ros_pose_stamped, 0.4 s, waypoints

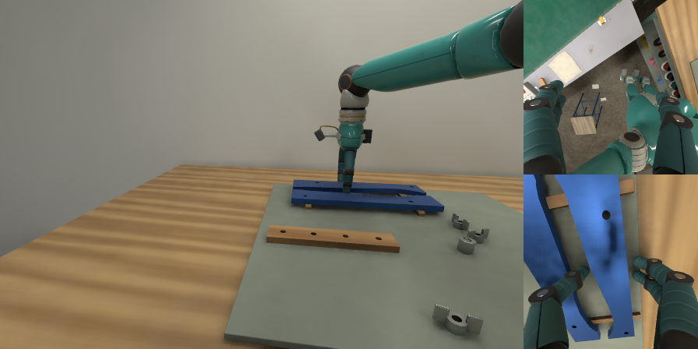R 438 -639 874, 0 -1 -100, 48 -88 1, 62, tips 0 -40 146, 12 39 147, -12 39 147. L 327 330 1317, 0 0 -100, 0 -100 0, 126, tips 0 75 145, 12 -74 147, -12 -74 147. Base. Head -46 16. Camera 173 -67 1067, 67 -69 -28, -72 -70 0
right_pose: {position: {x: 0.4376, y: -0.6387, z: 0.8737}, orientation: {x: 0.968, y: 0.249, z: -0.001, w: 0.004}}
right_gripper: {position: 0.0618}
right_thumb: {thumb_x: 0.0000, thumb_y: -0.0400, thumb_z: 0.1457}
right_index: {index_x: 0.0115, index_y: 0.0388, index_z: 0.1467}
right_middle: {middle_x: -0.0115, middle_y: 0.0390, middle_z: 0.1471}
left_pose: {position: {x: 0.3269, y: 0.3298, z: 1.3171}, orientation: {x: 1.000, y: 0.000, z: 0.001, w: 0.001}}
left_gripper: {position: 0.1261}
left_thumb: {thumb_x: 0.0000, thumb_y: 0.0751, thumb_z: 0.1455}
left_index: {index_x: 0.0115, index_y: -0.0741, index_z: 0.1465}
left_middle: {middle_x: -0.0115, middle_y: -0.0741, middle_z: 0.1465}
base: {forward: 0.0000, left: 0.0000, turn_left: 0.000}
head: {pan: -0.799, tilt: 0.280}

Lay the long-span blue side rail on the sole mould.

right_pose: {position: {x: 0.4376, y: -0.6388, z: 0.8723}, orientation: {x: 0.969, y: 0.249, z: -0.001, w: 0.004}}
right_gripper: {position: 0.0516}
right_thumb: {thumb_x: 0.0000, thumb_y: -0.0355, thumb_z: 0.1457}
right_index: {index_x: 0.0115, index_y: 0.0343, index_z: 0.1468}
right_middle: {middle_x: -0.0115, middle_y: 0.0345, middle_z: 0.1470}
left_pose: {position: {x: 0.3268, y: 0.3299, z: 1.3172}, orientation: {x: 1.000, y: 0.000, z: 0.002, w: 0.002}}
